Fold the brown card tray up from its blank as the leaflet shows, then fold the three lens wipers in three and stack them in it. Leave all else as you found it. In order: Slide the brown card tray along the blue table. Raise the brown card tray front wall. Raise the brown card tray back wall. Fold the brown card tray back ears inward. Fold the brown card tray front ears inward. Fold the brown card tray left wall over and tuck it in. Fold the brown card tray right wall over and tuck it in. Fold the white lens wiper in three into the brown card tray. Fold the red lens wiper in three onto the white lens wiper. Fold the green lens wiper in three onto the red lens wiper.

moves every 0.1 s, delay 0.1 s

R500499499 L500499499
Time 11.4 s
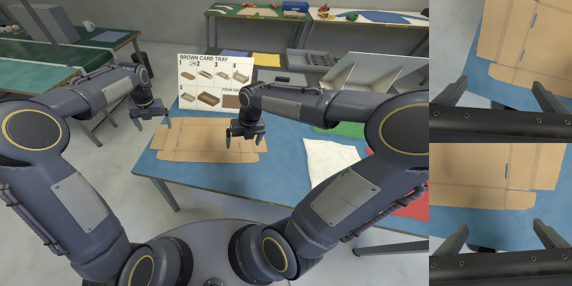C552 R527624346500600500599500513110e566535284 L436618363500600500599500513110e425543287

R498499500500498500500 L503499501500502500500
R496500501500496500500 L508499503500505500494
R492500502500492500500 L514500506500510500500
R490500503501489500500 L519501509500514500497
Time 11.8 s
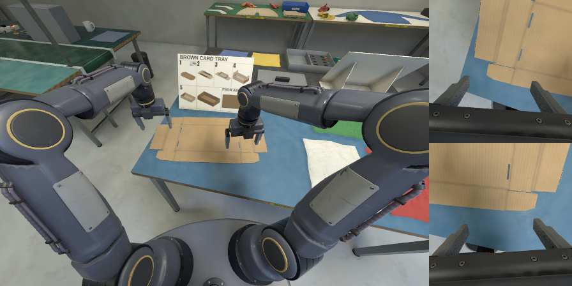C552 R526624346500600500599500517110e566535285 L438618364500600500600500509104e425543288

R488500504501487500500 L521501511500516500500
R488501504500486500500 L522501510500517500496
R488502504500486499500 L520502510501517500500
R489502503501486499500 L520502509501516500496
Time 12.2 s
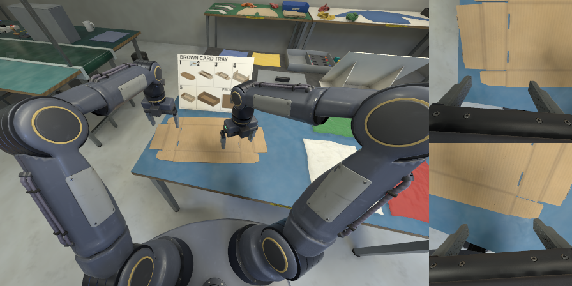C552 R521624348500600500593500536110e564536288 L447618369500600500599500485097e428546293

R489502503501487500500 L519503509500516500500
R489502503500486500500 L519504509500517500496
R490504504500486500500 L518505509500517500500
R491504503501486500500 L517505508500517500496
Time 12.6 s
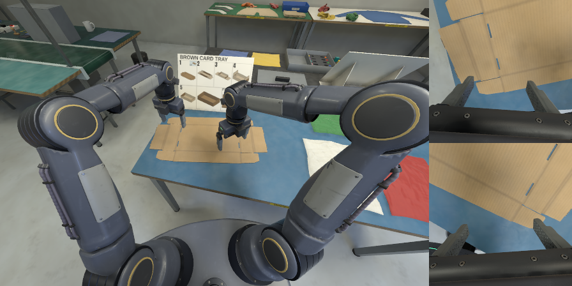C552 R516625350501600501585499553110e562537292 L454620373500600500593500463089e431549298

R491505503501486500500 L516505507500517500500
R491505503500487500500 L515506507501517500496
R492505503500487500500 L514507507501516500500
R493506502501486500500 L514507506500517500496
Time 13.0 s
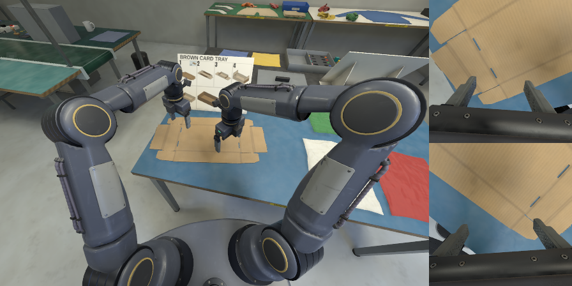C552 R513628351501600501573499569110e560538296 L461623376500600500581500441081e434552303

R493506502501486500500 L512507505500517500500
R494506502500487499500 L511508505500516500497
R494507502500487500500 L511509505500516499500
R494508502501486500500 L510510505500516499496
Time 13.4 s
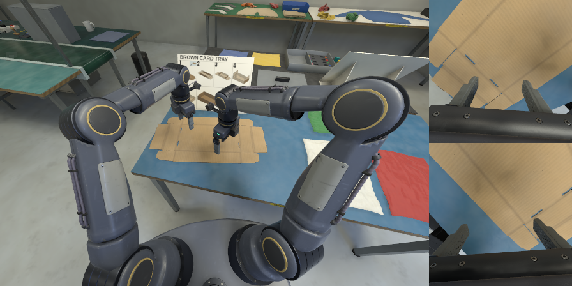C552 R510630352501600502558498582110e559540299 L466626379500600500565500424074e436556307

R494508502501486500500 L509510504500517500500
R495508501500487499500 L508510503501517500496
R496509501500487500500 L508511503501517500500
R496510501501487500500 L506511502500516500496
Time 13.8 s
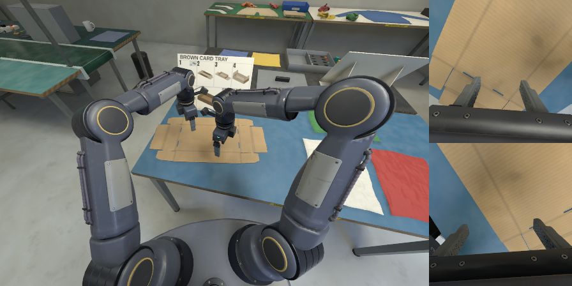C552 R508634353501600502541497591110e558541302 L470631381500600500544500410066e438559310

R497510501501486500500 L506513502500516500500
R497510501500486500500 L504513502500516500496
R498511501500486500500 L504514501500517500500
R498512501501486500500 L503514501500517500497
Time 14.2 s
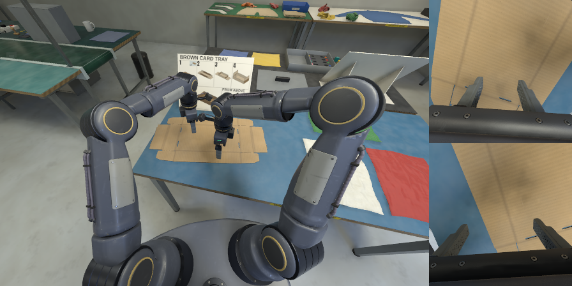C552 R506639354500600503521497598110e557543305 L472636382500600500522500402058e438562313

R499512501501488500500 L502514500500516500500
R499513500500490500500 L501515500500515500500
R500516500500492499500 L501518499501511500500
R500518500 L500521499501505500500
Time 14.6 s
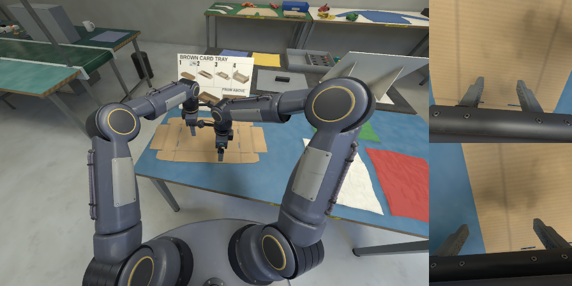C552 R506644355500600503505497600110e557545308 L473643383500600500499500400055e438565315

R500518500 L500521499
R500515500 L500518499
R500508499 L500510499
R500503499
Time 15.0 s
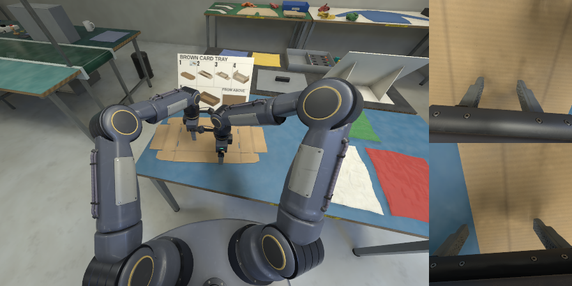C552 R506651355500600504503496600110e556548312 L473651383500600500497500400055e438568316

R500500499 L499500499
hold
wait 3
R500499498 L500498499
hold
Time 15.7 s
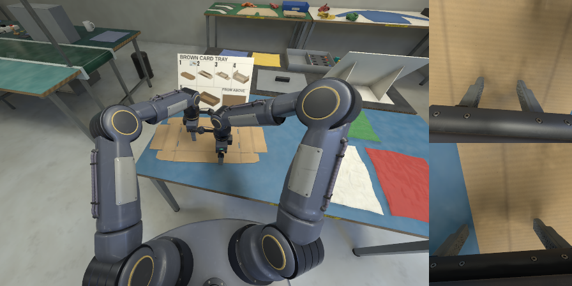C552 R506652355500600504503496600110e555548312 L473652383500600500497500400055e437568317

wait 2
L500500499
L500502499
L500504499
L500505499
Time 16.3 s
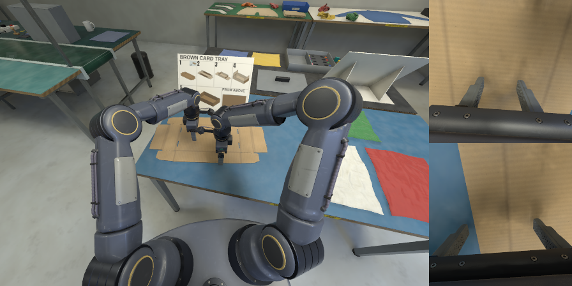C552 R506652355500600504503496600110e555548312 L473652383500600500497500400055e438568317

L500504499
L500503499
L500502499
hold
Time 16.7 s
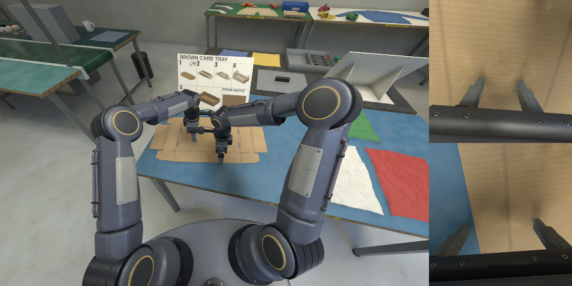C552 R506652355500600504503496600110e555548312 L473654383500600500497500400055e438569317

L499501499
L500501499
L500501499
L500501499
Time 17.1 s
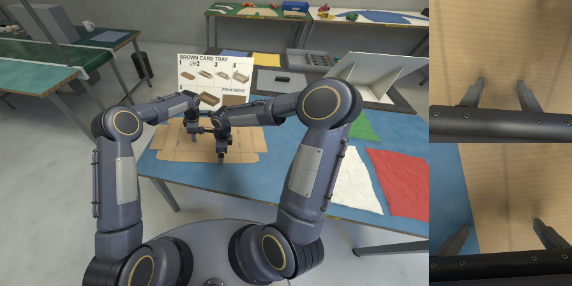C552 R506652355500600504503496600110e555548312 L473654383500600500497500400055e437569317

L500502499
L500499499
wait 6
L500501499
L500504499
L500507499
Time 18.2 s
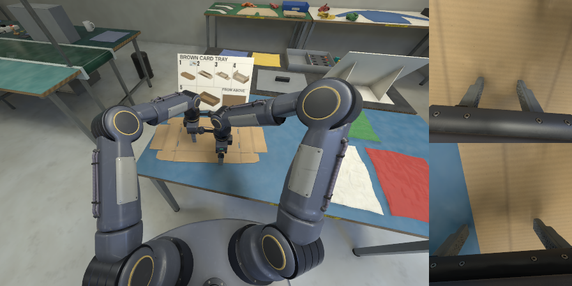C552 R506652355500600504503496600110e555548312 L473655383500600500497500400055e438569317

L500508499
hold
hold
L500507499
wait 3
R500501500
R500503501
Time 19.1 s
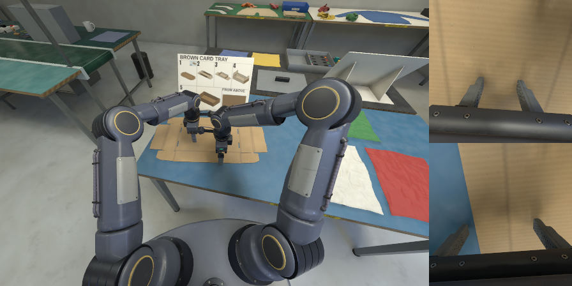C552 R506652355500600504503496600110e555548312 L473655383500600500497500400055e438570318

R500505501
R500504501
R500503501
hold
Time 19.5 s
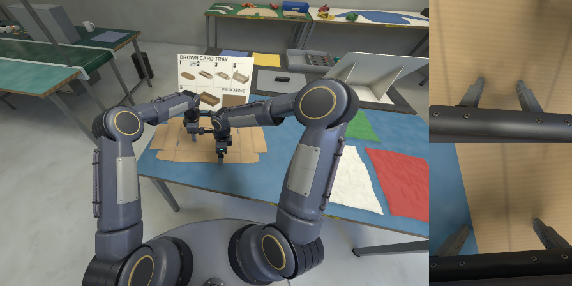C552 R506654356500600504503496600110e555549313 L473655383500600500497500400055e438570318

hold
R500500499
hold
R500501499
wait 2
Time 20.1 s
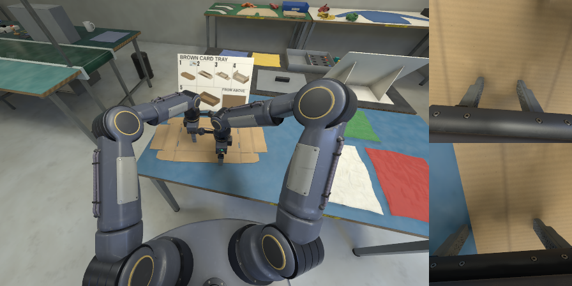C552 R506654356500600504503496600110e555549314 L473655383500600500497500400055e438570318

R500500500
hold
R500501499
hold
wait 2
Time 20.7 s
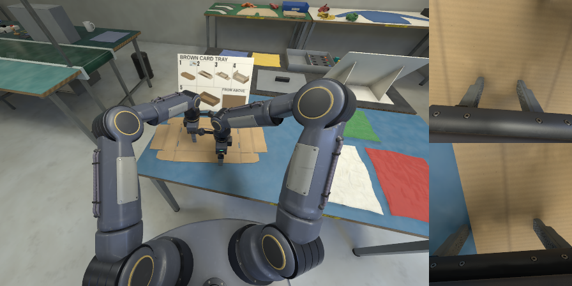C552 R506655356500600504503496600110e554549314 L473655383500600500497500400055e438570318

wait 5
R500499500
R500499501
R500499502
hold
R500500501
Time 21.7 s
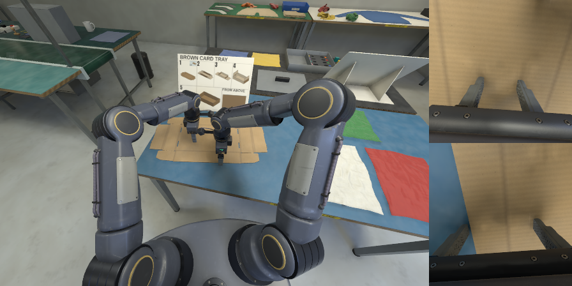C552 R506655356500600504503496600110e554549314 L473655383500600500497500400055e438570318

hold
R500499501
hold
R500499501
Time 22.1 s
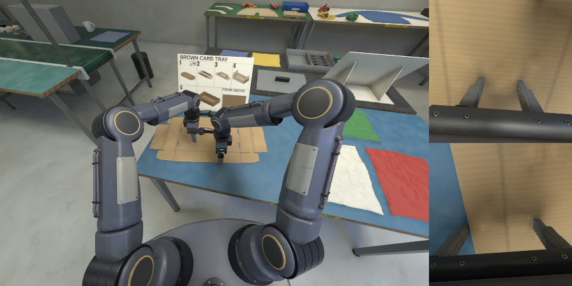C552 R506655357500600504503496600110e554550315 L473655383500600500497500400055e438570318

hold
R500500501
hold
hold
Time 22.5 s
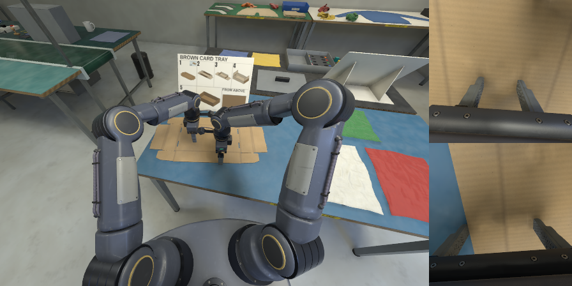C552 R506655357500600504503496600110e554550315 L473655383500600500497500400055e438570318

R500499500
R500499501
hold
hold
R500499502
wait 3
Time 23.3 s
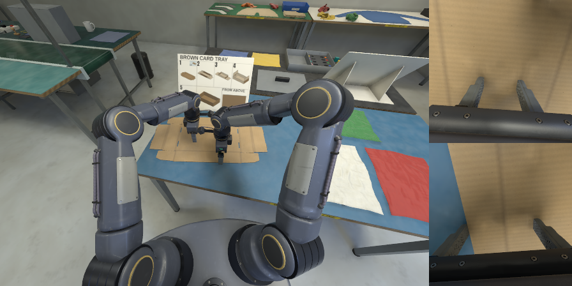C552 R506655358500600503503497600110e554550315 L473655383500600500497500400055e438570318

R500497501
R500495501
R500493502
R500492502
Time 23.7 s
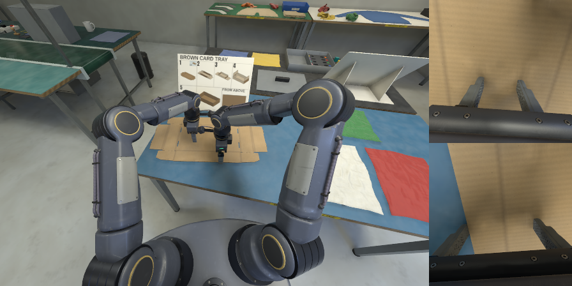C552 R506654358500600503503497600110e555550315 L473655383500600500497500400055e438570318

R500491502
R500491501
R500491502
R500491502
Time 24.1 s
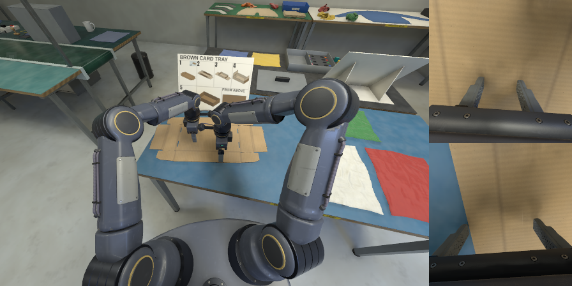C552 R506650359500600504503496600110e555549313 L473655383500600500497500400055e438570318

R500491502
R500492503
R500493503
R500494503
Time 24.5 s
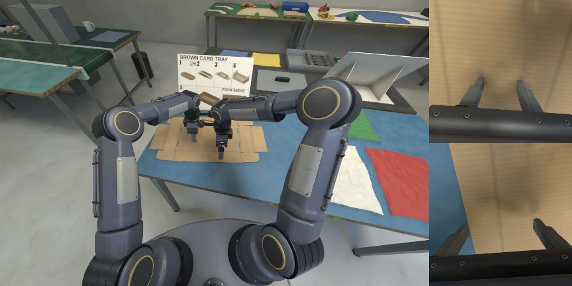C552 R506647360500600504503496600110e556548313 L473655383500600500497500400055e438570318

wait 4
L500509498
L500511498
hold
L500512498
hold
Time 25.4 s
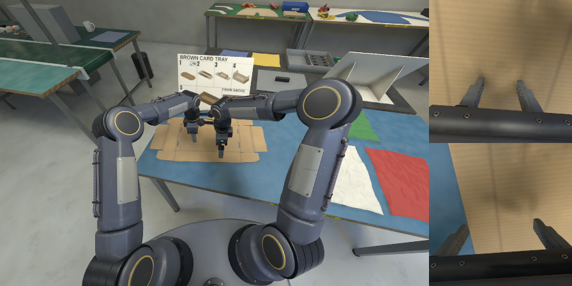C552 R506646361500600504503496600110e556548313 L473655383500600500497500400055e438570318

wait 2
R497503493
R494507488
R492510487
R493511491
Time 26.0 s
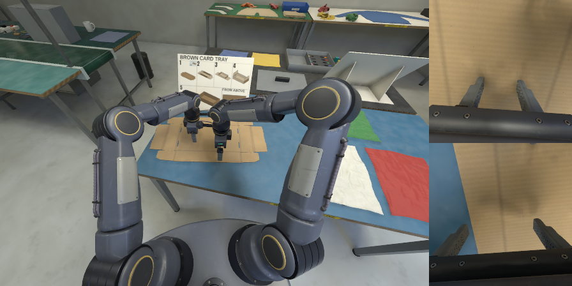C552 R505648358500600504503496600110e555548313 L473655383500600500497500400055e438570318

R494514495
R496515498
R498510499
hold
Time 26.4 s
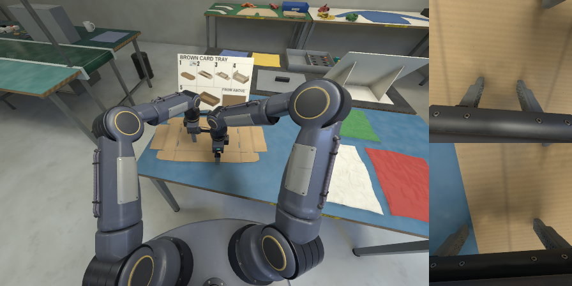C552 R502654356500600504503496600110e553549315 L473655383500600500497500400055e438570318

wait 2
R500500500
R500501500
hold
R500501499
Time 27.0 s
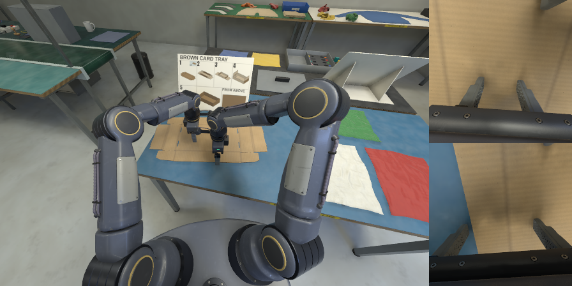C552 R502654356500600504503496600110e552550315 L473655383500600500497500400055e438570318

hold
hold
R500500500
R500501500
hold
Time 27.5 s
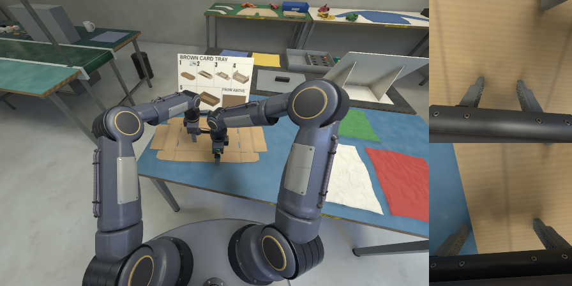C552 R502655356500600504503496600110e552550315 L473655383500600500497500400055e438570318

hold
R500500499
R500501499
hold
R500500500
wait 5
R500499501
R500499503
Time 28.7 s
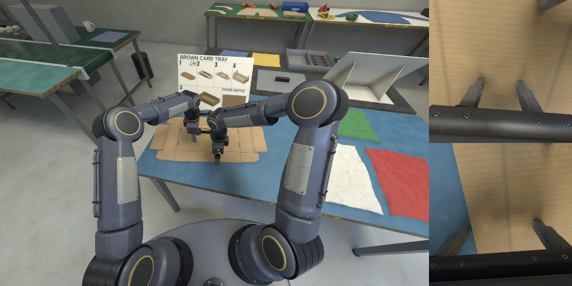C552 R502655356500600504503496600110e552550316 L473655383500600500497500400055e438570318

R500500504
R500500503
R500499502
hold
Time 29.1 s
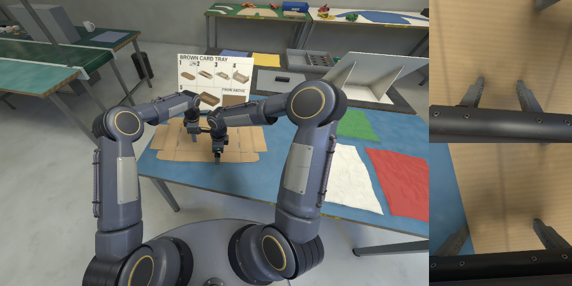C552 R502655358500600504503496600110e552551316 L473655383500600500497500400055e438570318

R500500500
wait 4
R500499501
R500499502
R500499503
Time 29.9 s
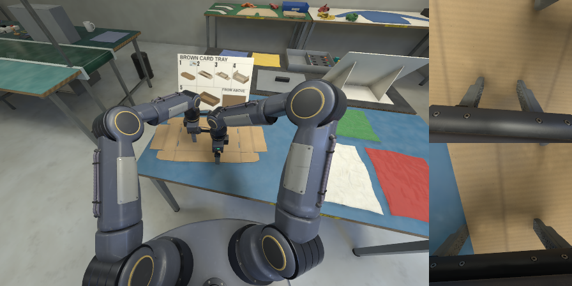C552 R502655358500600504503496600110e552551316 L473655383500600500497500400055e438570318

hold
hold
R500499503
R500498503
R500497503
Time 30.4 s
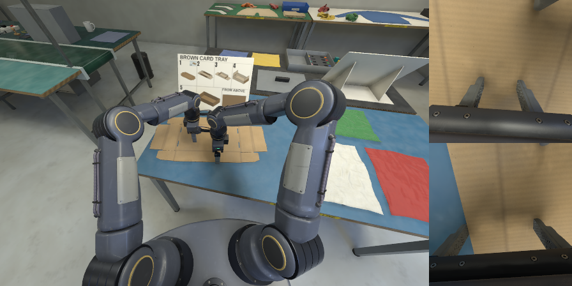C552 R502655358501600503503497600110e552551317 L473655384500600500497500400055e438570318

R500496503
R500495503
R500494503
hold
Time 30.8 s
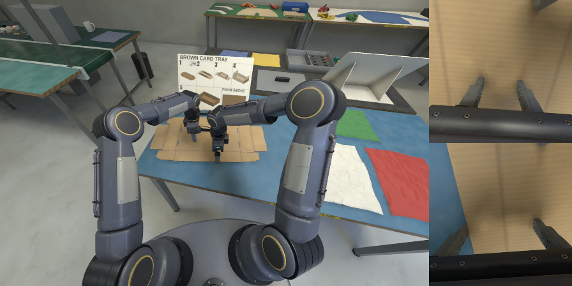C552 R503654359501600503503497600110e552551316 L473655384500600500498500400055e438570318

R500496502
hold
hold
hold
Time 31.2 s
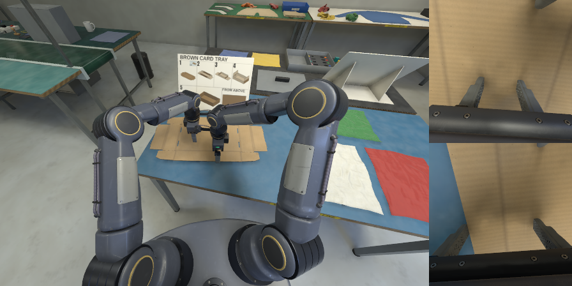C552 R503653359501600503503497600110e552550316 L473655384500600500498500400055e438570318

R500498503
hold
R500497503
R500496503502501501500
R500494503503501501500
R500492504504501500500
R500491503504500500500
